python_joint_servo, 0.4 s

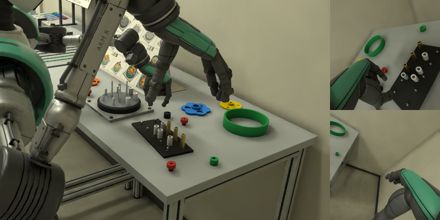R joints 20 82 45 116 92 -111 21, 342 -415 1214, 0 0 -100, 100 0 0, 96, tips 15 -12 123, 21 106 124, 4 106 125, -13 107 122, -28 104 102. L joints 63 59 -56 122 53 -73 41, 497 158 936, 0 0 -100, -96 30 0, 15, tips 15 -26 124, 15 -68 125, 6 -43 74, -10 -40 66, -22 -39 59. Torso joints 235. Base. Camera 88 -1000 1469, 32 85 -41, 94 -32 7
right.servo_j([0.350, 1.423, 0.783, 2.021, 1.600, -1.942, 0.370])
right.gripper.move(0.096)
right.move_thumb(0.015, -0.012, 0.123)
right.move_index(0.021, 0.106, 0.124)
right.move_middle(0.004, 0.106, 0.125)
right.move_ring(-0.013, 0.107, 0.122)
right.move_little(-0.028, 0.104, 0.102)
left.servo_j([1.107, 1.022, -0.978, 2.131, 0.932, -1.279, 0.711])
left.gripper.move(0.015)
left.move_thumb(0.015, -0.026, 0.124)
left.move_index(0.015, -0.068, 0.125)
left.move_middle(0.006, -0.043, 0.074)
left.move_ring(-0.010, -0.040, 0.066)
left.move_little(-0.022, -0.039, 0.059)
torso.move(0.235)
base.move(0.000, 0.000, 0.000)

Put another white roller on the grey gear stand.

right.servo_j([0.351, 1.423, 0.784, 2.023, 1.602, -1.943, 0.372])
left.servo_j([1.119, 0.861, -1.028, 2.069, 0.842, -1.325, 0.759])
left.gripper.move(0.014)
left.move_index(0.015, -0.067, 0.125)
left.move_middle(0.006, -0.044, 0.075)
left.move_little(-0.021, -0.039, 0.058)
